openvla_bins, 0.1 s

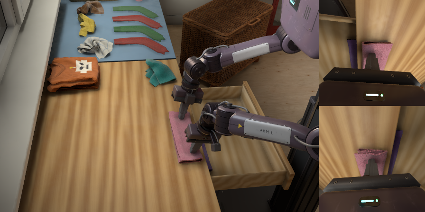R 87 39 1399, -21 86 46, 96 8 28, 0. L 121 155 1261, -26 64 72, -96 -8 -28, 0. Base. Camera 1717, 3 -76 -65

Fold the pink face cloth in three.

132 128 129 128 130 129 0 131 128 129 128 129 129 0 128 128 128
